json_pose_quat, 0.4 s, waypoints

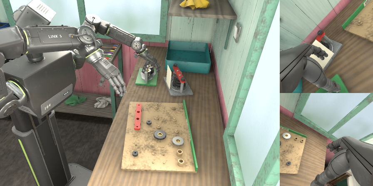R 424 8 416, 0 0 -100, 100 0 0, 81, tips 13 -10 103, 18 89 104, 3 90 105, -11 90 102, -24 88 86. L 302 626 143, -1 1 -100, -96 -29 1, 72, tips 12 3 105, 20 -82 106, 6 -82 105, -8 -34 55, -18 -33 49. Base. Camera 836 -567 883, -38 73 -57, 89 46 0
{"right": {"position": [0.424, 0.008, 0.416], "rotation": [0.000, 0.707, 0.707, -0.002], "gripper": 0.081, "thumb": [0.013, -0.010, 0.103], "index": [0.018, 0.089, 0.104], "middle": [0.003, 0.090, 0.105], "ring": [-0.011, 0.090, 0.102], "little": [-0.024, 0.088, 0.086]}, "left": {"position": [0.302, 0.626, 0.143], "rotation": [0.001, -0.803, 0.595, 0.006], "gripper": 0.072, "thumb": [0.012, 0.003, 0.105], "index": [0.020, -0.082, 0.106], "middle": [0.006, -0.082, 0.105], "ring": [-0.008, -0.034, 0.055], "little": [-0.018, -0.033, 0.049]}, "base": [0.000, 0.000, 0.000]}

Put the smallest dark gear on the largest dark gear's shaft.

{"right": {"rotation": [0.000, 0.707, 0.707, -0.001]}, "left": {"position": [0.391, 0.480, 0.117], "rotation": [0.000, -0.790, 0.614, 0.000], "ring": [-0.008, -0.034, 0.056]}}
